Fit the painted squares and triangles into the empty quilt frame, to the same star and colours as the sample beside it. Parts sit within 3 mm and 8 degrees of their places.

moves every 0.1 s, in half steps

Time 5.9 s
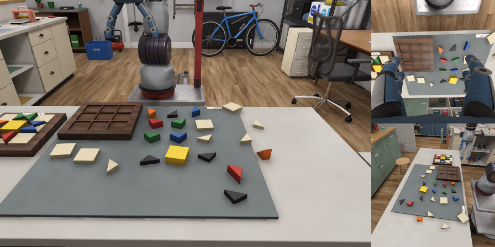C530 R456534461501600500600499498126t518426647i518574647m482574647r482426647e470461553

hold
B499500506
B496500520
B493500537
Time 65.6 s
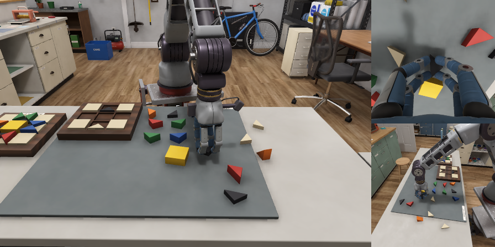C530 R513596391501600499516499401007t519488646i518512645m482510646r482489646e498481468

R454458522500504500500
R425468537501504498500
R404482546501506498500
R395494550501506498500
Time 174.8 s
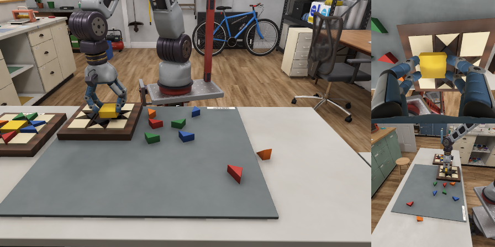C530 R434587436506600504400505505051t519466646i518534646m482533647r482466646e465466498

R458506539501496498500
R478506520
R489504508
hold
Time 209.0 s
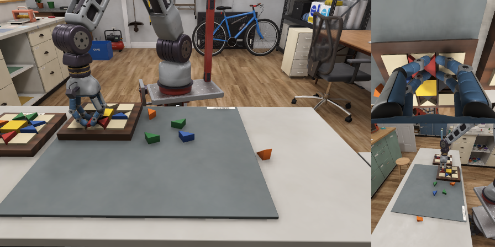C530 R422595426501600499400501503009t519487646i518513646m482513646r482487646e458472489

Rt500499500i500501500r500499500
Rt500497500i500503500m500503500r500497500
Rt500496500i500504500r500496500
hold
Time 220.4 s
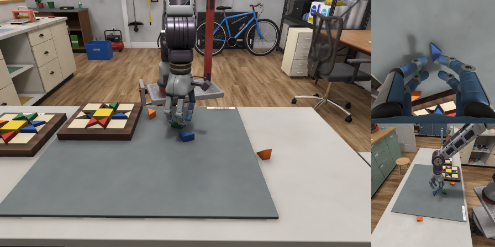C530 R497590417500600500459500409020t518482646i518518647m482518646r482482646e489467490

R528510481498484499500
R511508492
R502504496
hold
hold
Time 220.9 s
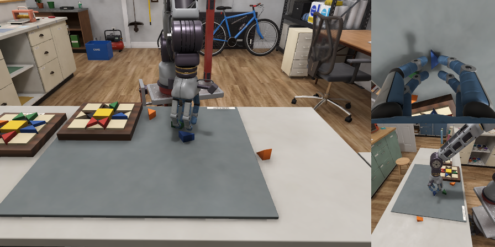C530 R499591415500600500464500407020t518482646i518518647m482518646r482482646e491468487

hold
hold
R500516500
R499534502500502500500
R499538502
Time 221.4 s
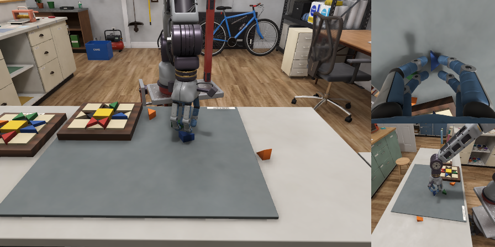C530 R499595415500600499463500407020t518482646i518518647m482518646r482482646e491469485

R499532502
R502522501
R502512501
hold
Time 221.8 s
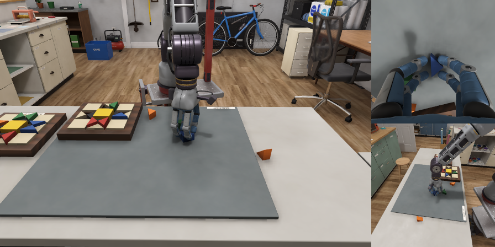C530 R499600415500600499463500407020t518482646i518518647m482518646r482482646e491471483

hold
Rt500501500i500498500m500499500r500501500
Rt500504500i500495500m500496500r500504500
hold
Rt500504500i500495500m500496500r500504500
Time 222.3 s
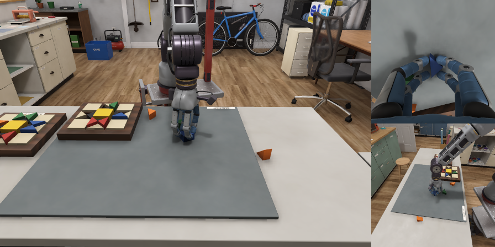C530 R499600415500600499463500407012t518485646i518514647m482515646r482486646e491471483

Rt500504500i500495500m500496500r500504500
Rt500504500i500495500m500496500r500504500
Rt501500500i500499500m500500501r500501500
Rt500503498i500494497m500495498r500505498
Rt500507497i500489495m500490496r500510496
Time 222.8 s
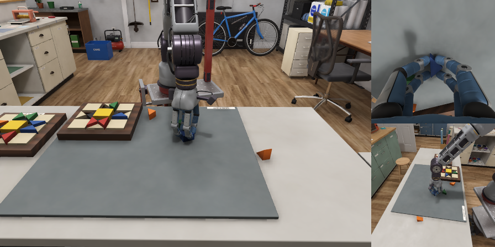C530 R499600415500600499463500407009t518487647i518511647m482513647r482487647e491471483

Rt500509496i500486494m500487494r500513494
Ri500488495
hold
hold
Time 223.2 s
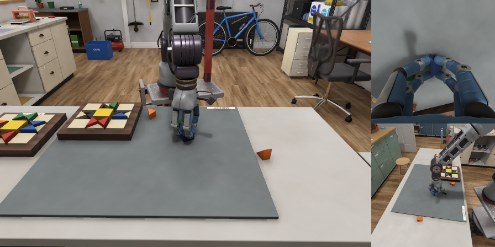C530 R499600415500600499463500407006t518488646i518510646m482512646r482489646e491471483

R498488499
R497474501
R484458509500498500500
R466448520500494500500
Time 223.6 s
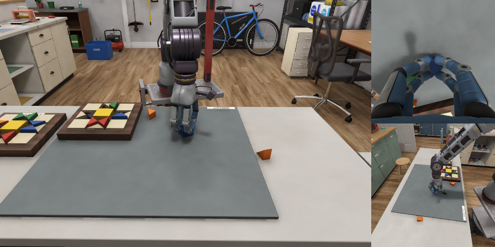C530 R498595416500600499463500407006t518488646i518510646m482512646r482489646e490469486

R439448537500488500500
R412458552500484500500
R396476562502482501500
R391492566502480501500
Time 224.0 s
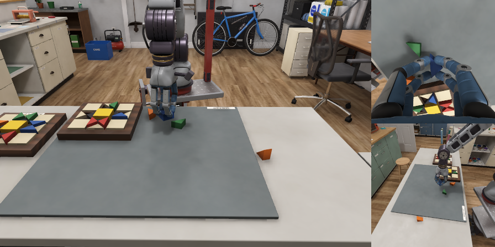C530 R480586426501600499474499403006t518488646i518510646m482512646r482489646e484463499

R390500568502480501500
R390500568500480500500
R394500565502480501500
R401502560501480503500
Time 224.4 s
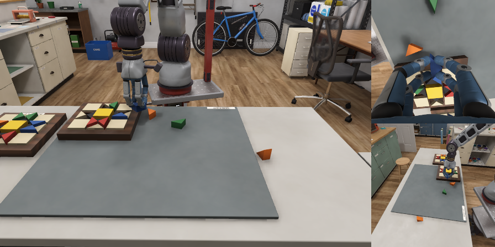C530 R456585440501600499489499401006t518488646i518510646m482512646r482489646e477461508

R422506546501484503500
R446510532502490501500
R471510516
R487508507
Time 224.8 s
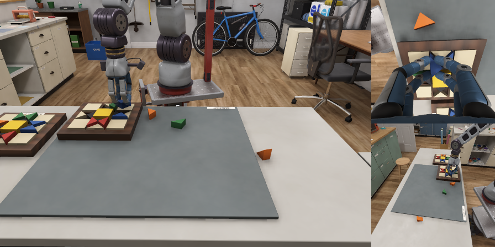C530 R443587447501600499497499400006t518488646i518510646m482512646r482489646e474461510

hold
hold
R500500500499498502500
hold
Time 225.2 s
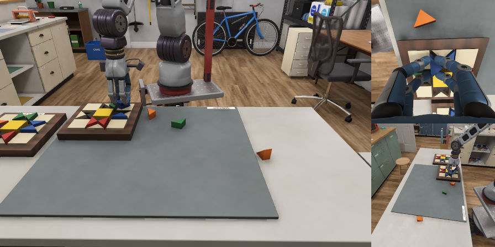C530 R443588448500600499498499400006t518488646i518510646m482512646r482489646e473461510

R500500500500500500500
hold
hold
R501512498500504500500
R501524498498506499500
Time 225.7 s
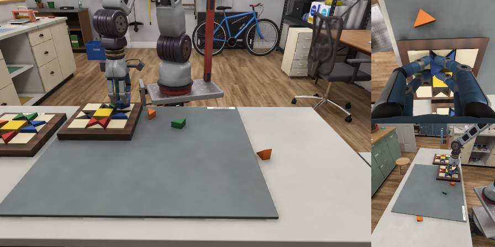C530 R443589448500600499496499400006t518488646i518510646m482512646r482489646e473461509

R501524498
R500518500
R501514498
R500508496
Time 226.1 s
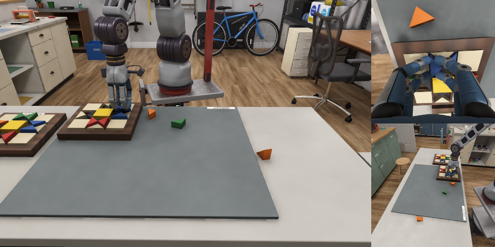C530 R443593447501600499495499400006t518488646i518510646m482512646r482489646e471462506

R500506496
R501508498
R500508500
R499506502t500506498i500491496m500491496r500508497
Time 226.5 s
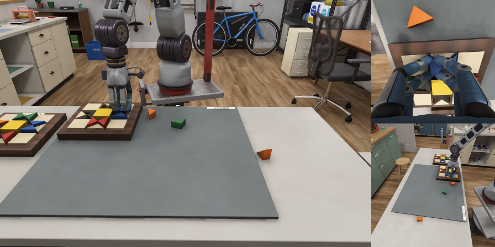C530 R443595447500600499495499400006t518488646i518510646m482512646r482489646e471462505

Rt500502499i500497499m500497499r500503499
Rt500499500i500501500m500501500r500499500
hold
Rt500499500i500501500m500501500
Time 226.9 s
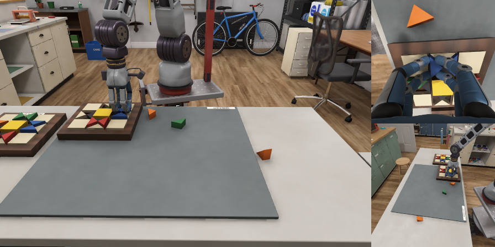C530 R443595447501600499495499400009t518487646i518512647m482513646r482487646e471463505

Rr500499500
Rt500497500i500503500m500503500r500497500
Ri500504500m500504500r500496500
Rm500503500r500498500
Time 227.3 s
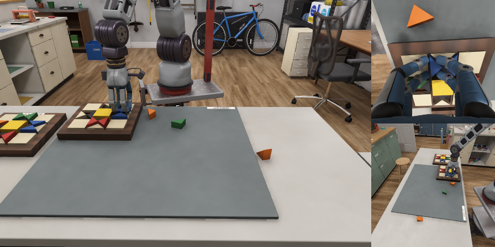C530 R443595447500600499495499400014t518484646i518514647m482516646r482485646e471463505

Rt500499500i500504500r500498500
Rt500499500m500501500
Rr500498500
hold
Rt500499500
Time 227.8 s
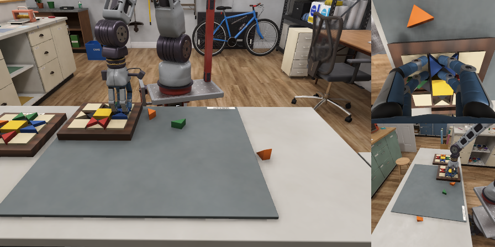C530 R443595447500600499495499400020t518482646i518518647m482518646r482482646e471463505

hold
R500498500
R500492500
R503482499
R516474495500496500500
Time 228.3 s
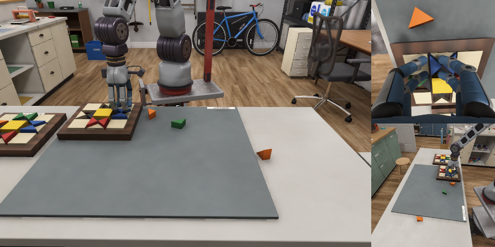C530 R444592447501600499495499400020t518482646i518518647m482518646r482482646e472462506

R538472489500490500500
R572480480500482500500
R601490473500476500500
R619498469502470501500
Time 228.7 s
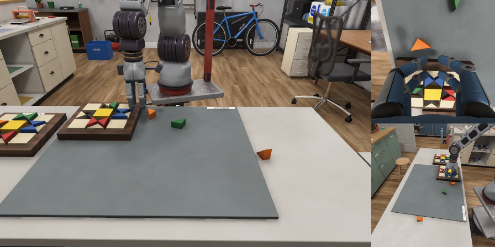C530 R461589442500600499510499401020t518482646i518518647m482518646r482482646e478461509

R625500468500468500500
R622502469501470498500
R612502470501472498500
R589508476501478498500
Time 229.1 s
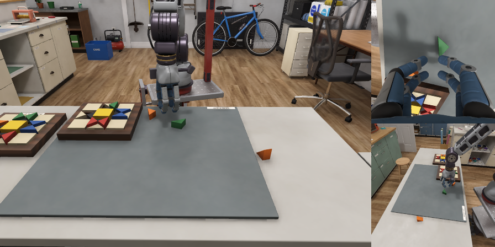C530 R487589436499600500532500405020t518482646i518518647m482518646r482482646e485461506

R564510483499484497500
R535512490499490497500
R514508496
R503504499
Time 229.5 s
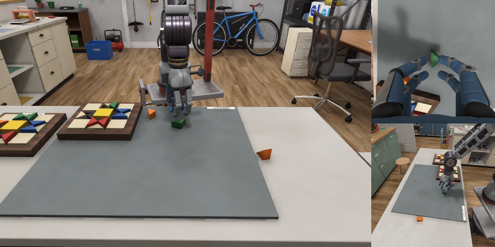C530 R493591435500600500537500407020t518482646i518518647m482518646r482482646e488462502

hold
hold
R500500500
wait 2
R500518500
R500534500
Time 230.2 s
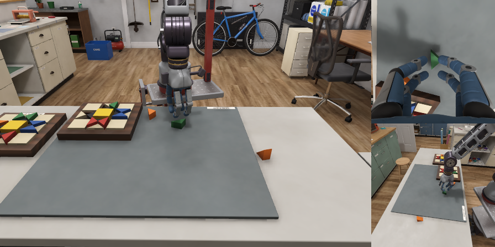C530 R493592435501600500537499407020t518482646i518518647m482518646r482482646e488463501

R500538500
R500532500
R500522500
R500512500
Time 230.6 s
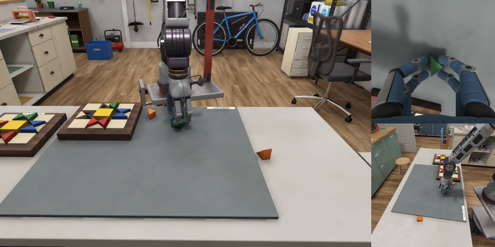C530 R493599434501600500537499407020t518482646i518518647m482518646r482482646e488465496

hold
hold
Rt500501500i500498500m500499500r500501500
Rt500504500i500495500m500496500r500504500
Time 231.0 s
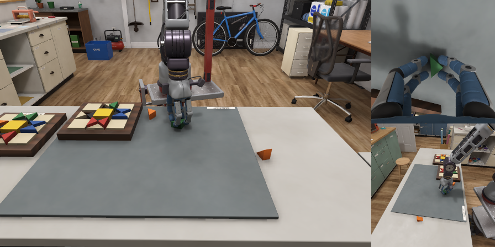C530 R493600435501600500537499407019t518482646i518517647m482517646r482482646e489465495

Ri500495500
Rt500504500i500495500m500496500r500504500
Rt500504500i500495500m500496500r500504500
Rt500504500i500495500m500496500r500504500
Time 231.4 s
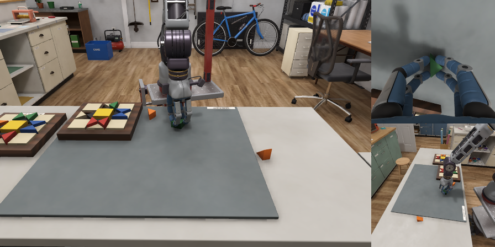C530 R493600435501600500537499407010t518487646i518512647m482513646r482486646e489465495

Rt500499500i500499499m500498500r500502500
Rt500503499i500494497m500495498r500505498
Rt500506497i500489495m500491496r500509496
Rt500510496i500487494m500487494r500513494
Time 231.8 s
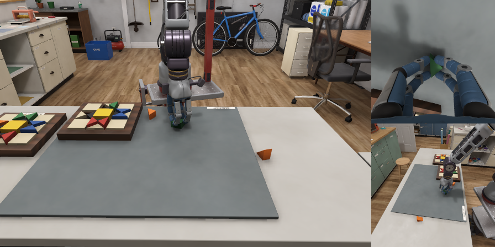C530 R493600435501600500537499407007t518488646i518510646m482512646r482488646e489465495

Rt500509496m500488495
Ri500488495
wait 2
R492488502500494500500
R477474508500488500500
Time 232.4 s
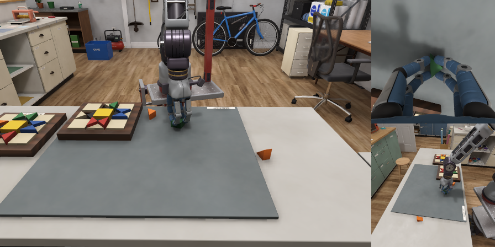C530 R493599435501600500539499408006t518488646i518510646m482511646r482488646e488464496

R445458518500474500500
R415448526500462500500
R392448535500452500500
R382458540501444503500
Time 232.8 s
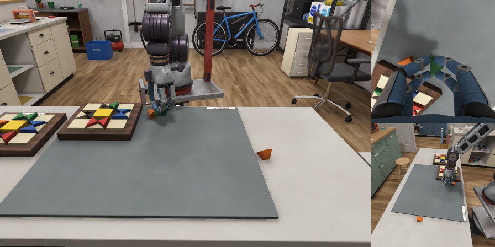C530 R476589440501600499562499421006t518488646i518510646m482511646r482488646e483461508

R377476542501442503500
R375490541502442501500
R375498541502442501500
R378500540501442503500
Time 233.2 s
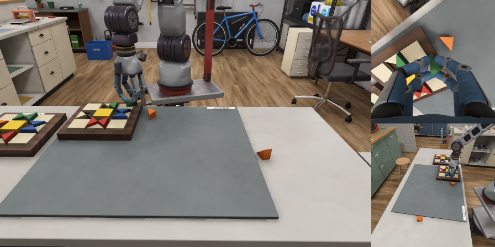C530 R449585449501600499589498455006t518488646i518510646m482511646r482488646e476460513

R381502538501444503500
R390504535501450503500
R412506527501460503500
R439510519501470503500
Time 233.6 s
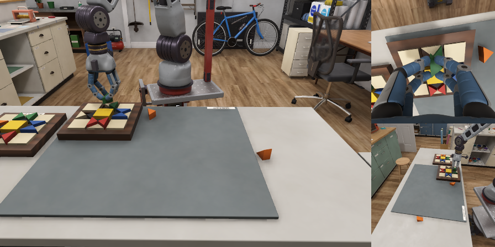C530 R426586456501600499599499490006t518488646i518510646m482511646r482488646e468461513

R466510511500484500500
R484506505500494500500
R496504500
R500502500501500503500
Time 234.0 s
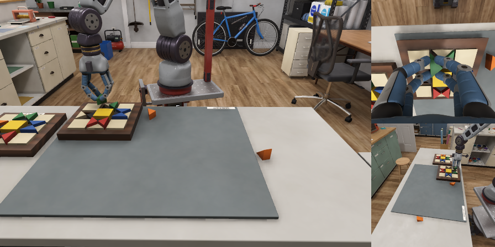C530 R421587457501600499600499498006t518488646i518510646m482511646r482488646e466462511

hold
R500500500
hold
hold
R500512500500502500500
